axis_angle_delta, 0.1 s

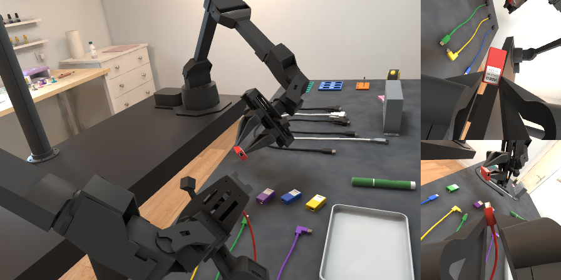R 476 -98 915, -7 95 -30, 61 28 74, 10. L 410 78 911, -35 -85 -39, -49 -19 85, 21. Camera 695 -472 1225, -50 76 -42, 86 49 -13

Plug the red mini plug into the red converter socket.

right position: -0.3 -1.1 1.1; rotation: 0.40 -0.85 -0.33 13.3; gripper: 0.5
left position: 0.3 -2.6 0.8; rotation: -0.42 0.89 0.17 12.1; gripper: 1.6
